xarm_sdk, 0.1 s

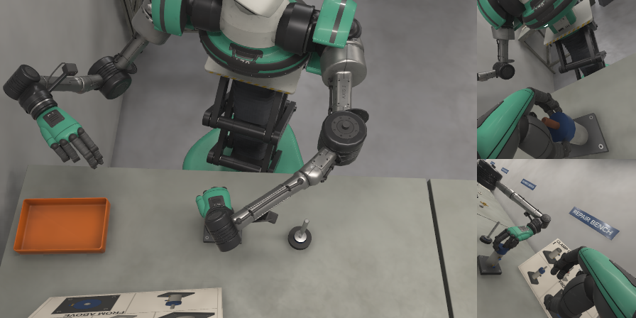R 528 -231 242, 28 50 -82, 39 72 58, 34, tips 15 23 124, 23 71 125, 7 72 125, -10 40 66, -22 39 60. L 515 72 108, -1 -1 -100, 86 50 -1, 46, tips 15 -14 124, 24 -75 126, 7 -75 126, -10 -40 66, -21 -39 59. Base. Camera 881 222 1163, -44 -13 -89, -31 95 1
right.set_servo_cartesian([527.9, -230.9, 241.6, 144.8, 0.7, 151.3])
right.set_gripper_position(300)
right.move_thumb(15.1, 22.6, 124.2)
right.move_index(23.3, 71.4, 125.2)
right.move_middle(6.6, 71.6, 125.0)
right.move_ring(-10.0, 40.0, 66.1)
right.move_little(-21.5, 39.2, 59.6)
left.set_servo_cartesian([514.7, 71.9, 108.4, -179.3, 0.0, 120.1])
left.set_gripper_position(408)
left.move_thumb(14.8, -13.9, 124.4)
left.move_index(24.1, -74.7, 125.6)
left.move_middle(6.8, -75.3, 125.9)
left.move_ring(-9.6, -39.9, 65.8)
left.move_little(-21.5, -38.8, 59.5)
base.move(0.0, 0.0, 0.0)

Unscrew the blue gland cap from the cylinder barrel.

right.set_servo_cartesian([528.4, -230.6, 241.4, 144.8, 0.6, 151.3])
right.set_gripper_position(299)
right.move_thumb(15.2, 23.0, 124.3)
right.move_index(23.4, 70.8, 125.3)
right.move_middle(6.5, 70.7, 125.2)
right.move_ring(-10.1, 40.5, 65.8)
right.move_little(-21.2, 39.2, 59.5)
left.set_servo_cartesian([515.1, 72.7, 109.1, -179.3, -0.1, 136.0])
left.set_gripper_position(239)
left.move_thumb(18.6, -54.9, 111.4)
left.move_index(21.6, -55.0, 120.0)
left.move_middle(5.7, -56.0, 118.2)
left.move_ring(-9.6, -39.9, 62.8)
left.move_little(-20.5, -38.8, 56.5)
base.move(0.1, -0.1, 0.0)
